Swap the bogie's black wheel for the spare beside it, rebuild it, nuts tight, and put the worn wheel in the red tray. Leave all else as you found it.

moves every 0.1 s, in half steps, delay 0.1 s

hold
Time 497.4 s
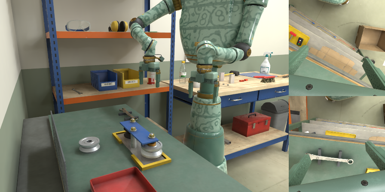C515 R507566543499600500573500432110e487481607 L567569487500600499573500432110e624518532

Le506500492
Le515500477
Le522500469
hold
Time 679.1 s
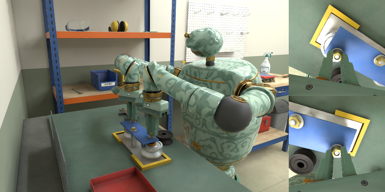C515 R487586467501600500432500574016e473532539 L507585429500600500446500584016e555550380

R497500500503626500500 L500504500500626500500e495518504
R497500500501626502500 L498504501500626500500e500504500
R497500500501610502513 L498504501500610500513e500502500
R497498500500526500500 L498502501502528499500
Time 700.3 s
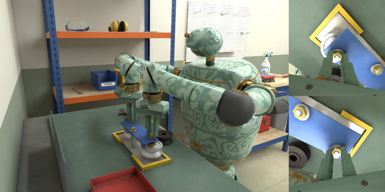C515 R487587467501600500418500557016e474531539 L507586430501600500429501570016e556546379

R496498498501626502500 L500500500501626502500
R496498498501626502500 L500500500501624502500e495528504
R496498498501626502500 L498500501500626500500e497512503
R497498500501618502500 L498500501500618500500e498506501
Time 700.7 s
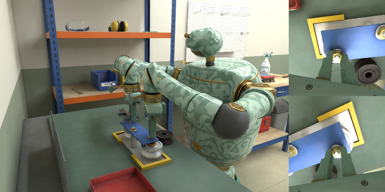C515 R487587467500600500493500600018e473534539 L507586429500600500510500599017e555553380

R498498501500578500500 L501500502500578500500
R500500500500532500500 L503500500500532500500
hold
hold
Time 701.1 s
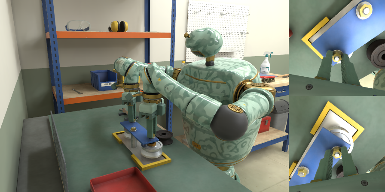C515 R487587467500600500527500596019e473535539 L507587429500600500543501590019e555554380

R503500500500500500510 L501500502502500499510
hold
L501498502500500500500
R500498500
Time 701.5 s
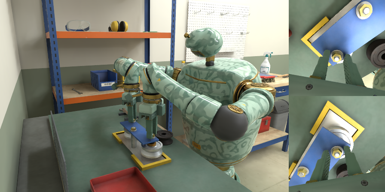C515 R487588467500600500527500596029e473536539 L507587429500600500543500590029e555554380

R501492502 L501494502
R501470504 L500470500508500504500
R499450514500502500504 L502446496515494506510
R498458545500516500500 L506446479519466508500
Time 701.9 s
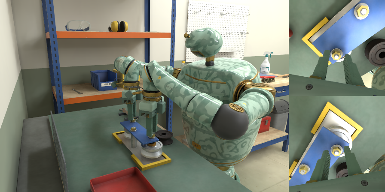C515 R486582468500600500527500596033e473532540 L507581429498600505542496591030e556552379

R495482579502530499503 L511464460521434504521
R490506601502538499500 L514482442524412498500
R488516611501542502504 L517492432526404494512
R490522614501544502500 L519496428527402488500
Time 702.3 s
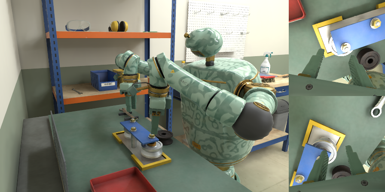C515 R484582487500600499550501586040e473534559 L510576418490598519487480597063e570550370

R490522614502542499504 L520498429529402484512
R489524615502542499500 L518498431532402482500
R489524615502542499504 L519498428532404479512
R490522614503542500500 L519496428532406476500
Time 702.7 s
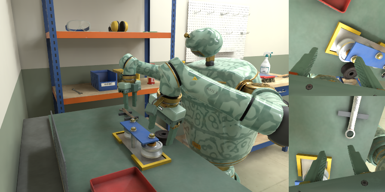C515 R482586510500600499574501568048e480541583 L513576404484593532426467559086e586550364

R490522611503542500500 L520496429534408472512
R491520600502538499500 L517496429536408468500
R493516583502532499500 L517496429537410467511
R497510549503518500500 L518496431536416465500
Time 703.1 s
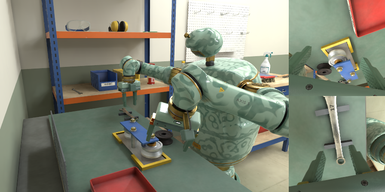C515 R479590531500600499589500546048e493547602 L517575389478587544402480492109e597550362

R500504518503506500503 L518498436535424466500
L511498460523452478500
R500500500500500500500
hold
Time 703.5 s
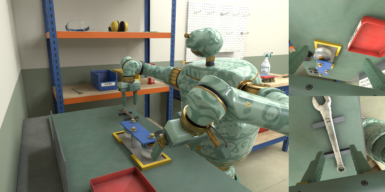C515 R479591533500600500590500543051e494548603 L520575380475583551411500455109e602549362

L500498503
R500498500
hold
hold
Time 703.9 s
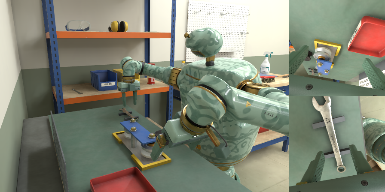C515 R479591533500600500590500543051e494548603 L519575380475583550410500456109e602549362

hold
R494522502
R488546505
R488556505
R491550505
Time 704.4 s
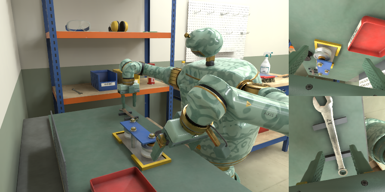C515 R477597533500600500590500543051e495550604 L519575380475583550410500456109e602549362

R495544504
R498538501
R500522500
hold
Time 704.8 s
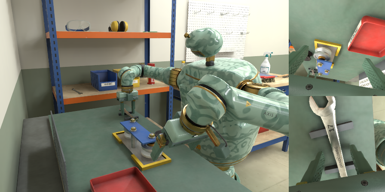C515 R476606534500600500590500543051e495552605 L519575380475583550410500456109e602549362

R501500502
R501500502500500500460
R501500502500500500460
R502498499500500500460
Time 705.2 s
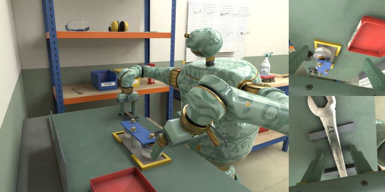C515 R476606534500600500590500543034e495552605 L519575380475583550410500456109e602549362

R502498499500500500481
hold
hold
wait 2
R501468502
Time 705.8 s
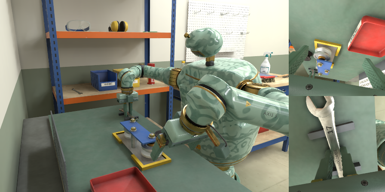C515 R476606534500600500590500543017e495552605 L519575380475583550410500456109e602549362

R501438502
R501422502
R502420499500498500500e494472492
R502420496e490470490
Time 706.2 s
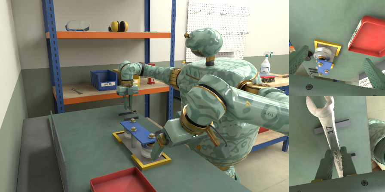C515 R476592534500600500590500544017e495549604 L519575380475583550410500456109e602549362

R507424489500494500500e485470481
R516440466500470500500e475470466
R527456439500442500500e460462448
R538478417500420500500e450462430
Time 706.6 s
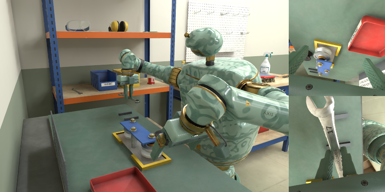C515 R479579527500600500579500561017e489542597 L519575380475583550410500456109e602549362

R544494405498410501500e447468417
R546504398498406501500e447470404
R546506398497406500500
R547504397497406500500
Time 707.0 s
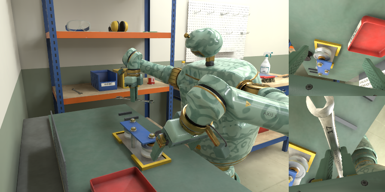C515 R489579507500600501525499597017e479535578 L519575380475583550410500456109e602549362

R547504397497406500500
R546504395497406500500
R544504396499408498500
R545502401497410500500
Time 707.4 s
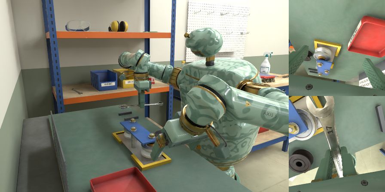C515 R498580485500600501459499591017e474531553 L519575380475583550410500456109e602549362

R540504407497416500500
R531514431497438500500
R519524454499460498500
R507534476499480498500
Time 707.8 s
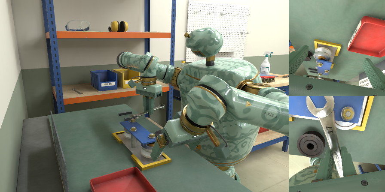C515 R505583470500600501423499563017e475529536 L520575380475583550410500456109e602549362

R501536489497494500500
R500524497
hold
hold
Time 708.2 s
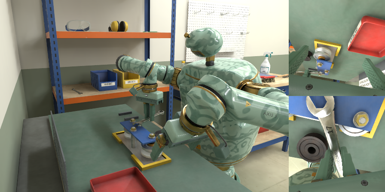C515 R505588469500600500421500561017e474533535 L519575380475583550410500456109e602549362

hold
R498502494
R496506485
R495504481
R495500484
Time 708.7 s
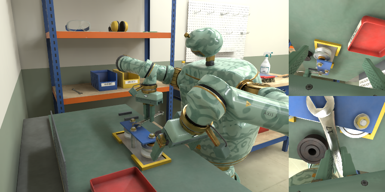C515 R505589467500600500421500561017e474533533 L519575380475583550410500456109e602549362

R497498490
hold
R502498499
hold
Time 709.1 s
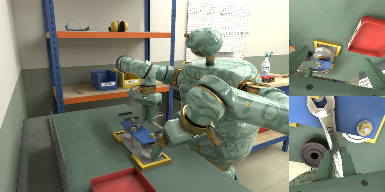C515 R504589465500600500421500562017e474533532 L519575380475583550410500456109e602549362

hold
R499498496
R495498491
R494500487
R495500488500502500500
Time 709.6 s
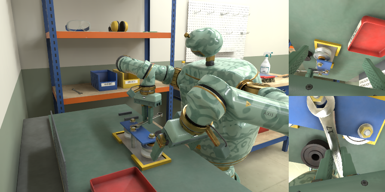C515 R503589464500600500421500561017e475533531 L519575380475583550410500456109e602549362

R507498486500516500500
R517498483500530500500
R522498479500538500500
R522500477500538500500
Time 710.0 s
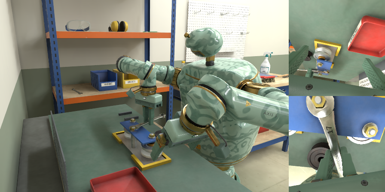C515 R505589460500600500432500574017e475534527 L519575380475583550410500456109e602549362

R521500472500540500500
R520500471500540500500
R519500469499540498500
R516498469499538498500
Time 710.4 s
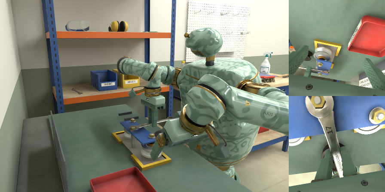C515 R509589455500600501455499589018e477535521 L519575380475583550410500456109e602549362

R509498477499524498500
hold
hold
R501500494497502500500
hold
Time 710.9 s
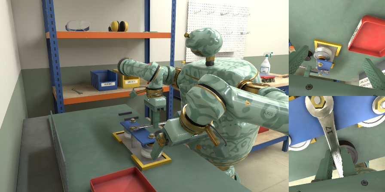C515 R510589453500600500465500593018e478535518 L519575380475583550410500456109e602549362

hold
R500498500498494501500
R501498507498488501500
R509498514
R519498520
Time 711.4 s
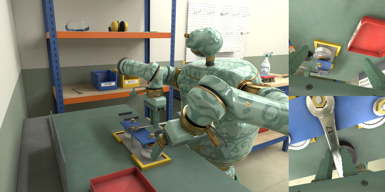C515 R511589454500600500460500592017e477535520 L519575380475583550410500456109e602549362

R526498523500498500500
R524494519
R519480513
R515466506500496500500
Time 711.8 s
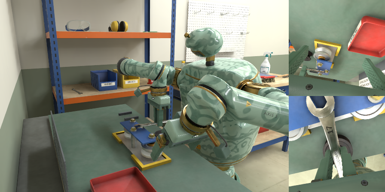C515 R515588458500600500459500591017e477534521 L519575380475583550410500456109e602549362

R525472493500478500500
R538488480500458500500
R544502472500448500500
R541510471499452498500
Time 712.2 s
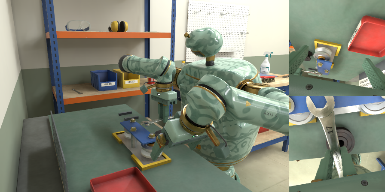C515 R522585455500600500438500579017e481531515 L519575380475583550410500456109e602549362

R528518480499470498500
R511524488500488500500
R502518496
R502506499
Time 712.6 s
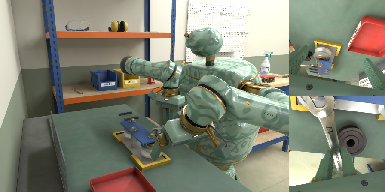C515 R525589452500600500428500569017e482533511 L519575380475583550410500456109e602549362

hold
R501498502
hold
R499498496
R498498488
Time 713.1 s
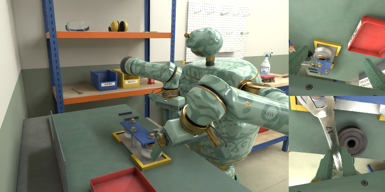C515 R525589452500600500428500569017e482533510 L519575380475583550410500456109e602549362

R495496484
R493498485
R494498489
hold
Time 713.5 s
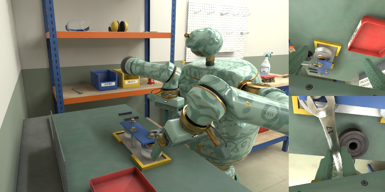C515 R524589449500600500429500570017e483533509 L519575380475583550410500456109e602549362

hold
hold
R499498496
R495498491
R494500489
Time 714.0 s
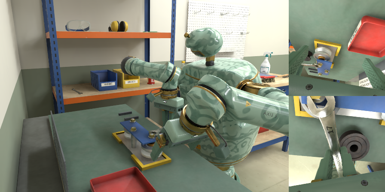C515 R523589448500600500428500570017e483533509 L519575380475583550410500456109e602549362

R495500488499502498500
R504500486500514500500
R513498481500528500500
R519498479500534500500
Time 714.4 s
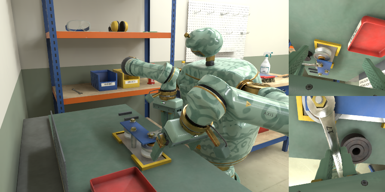C515 R523589445500600501433499574017e485533506 L519575380475583550410500456109e602549362

R521498475500536500500
R518498472500536500500
R516498472500536500500
R514498470497536500500
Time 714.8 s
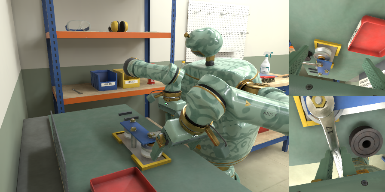C515 R527589440500600501454499589017e488534501 L519575380475583550410500456109e602549362

R512498470497536500500
R510498468498536501500
R509498467500536500500
R506498467500536500500
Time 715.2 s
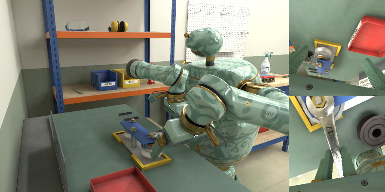C515 R529589435500600501479499598017e492535496 L519575380475583550410500456109e602549362

R503498466497536500500
R501498466497536500500
R499498464497536500500
R498498466498536501500
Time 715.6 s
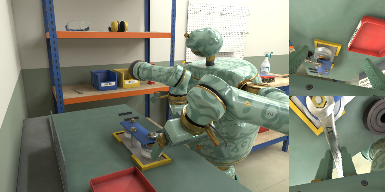C515 R530589429500600501505499600017e495536492 L520575380475583550410500456109e602549362

R495498465498536501500
R493496467498536501500
R491496466498536501500
R488498466498534501500
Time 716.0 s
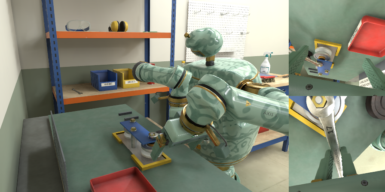C515 R529589423500600501531499595017e499537488 L519575380475583550410500456109e602549362

R487498469498532501500
R489498478498520501500
R495498488498508501500
hold
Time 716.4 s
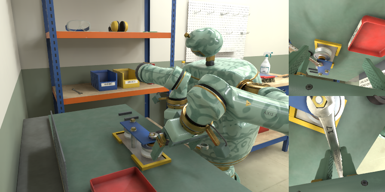C515 R528590419500600501549499587017e502538486 L520575380475583550410500456109e602549362

hold
R503498500497492500500
R508498504497484500500
R517498502
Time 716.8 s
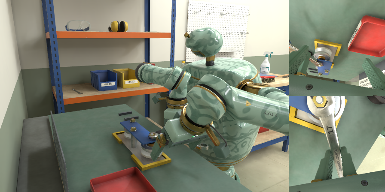C515 R528589419500600500546499589017e501538487 L519575380475583550410500456109e602549362

R527498496498492501500
R532498492
R533494493
R523478494
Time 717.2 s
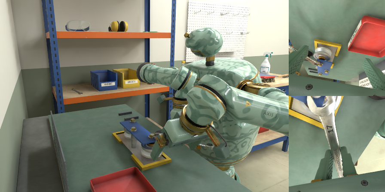C515 R534589418500600500543500590017e504537485 L520575380475583550410500456109e602549362

R513464503500494500500
R500470528500474500500e483488517
R493488555500448500500e457496535
R489498569499434498500e447494546
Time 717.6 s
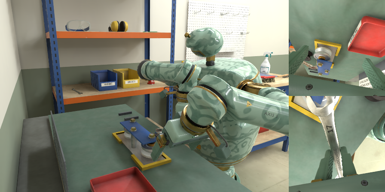C515 R535584423500600499525501597017e501535488 L520575380475583550410500456109e602549362

R488500574500430500500
R488498574500430500500
R491500574500430500500
R490502573500428500500
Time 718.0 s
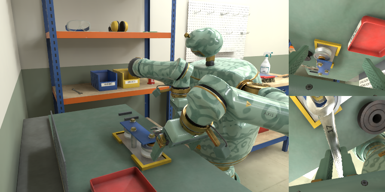C515 R532584438500600499476501597017e490533499 L520575380475583550410500456109e602549362

R489504569501432502500
R490516547501452502500
R493528524502476499500
R496522508502492499500
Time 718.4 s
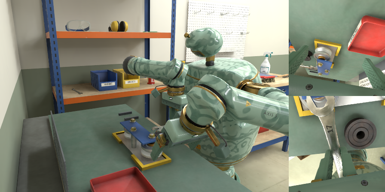C515 R530588447500600500444500583017e485533506 L520575380475583550410500456109e602549362

R500508503
hold
hold
R499498496
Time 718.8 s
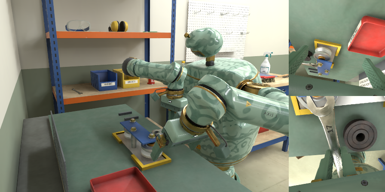C515 R530589448500600500443500582017e485534506 L520575380475583550410500456109e602549362

R495498491
R493496488
R491496489
R494498492
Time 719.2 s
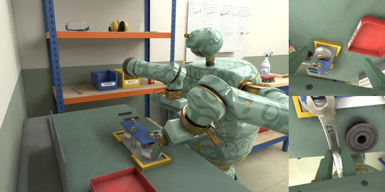C515 R528589446500600501444500583017e485534505 L520575380475583550410500456109e602549362

L500500500
hold
hold
R497498497
R494498492
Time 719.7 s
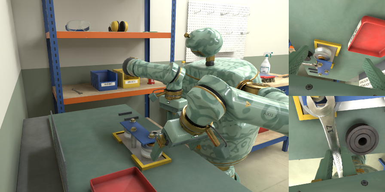C515 R528589445500600500443500582017e485534505 L519575380475583550410500456109e602549362

R492500491
R492500491
R501500486500512500500
R509498480500526500500
